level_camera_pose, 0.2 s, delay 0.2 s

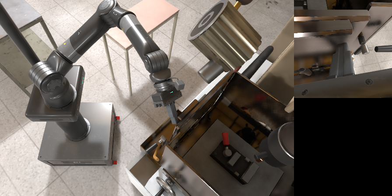R 116 704 290, 33 58 -75, -67 -41 -61, 0. Camera 1808, 2 88 48, 100 -2 0
R529676323533558425433459439000

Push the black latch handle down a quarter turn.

R516675312532558426433459438000
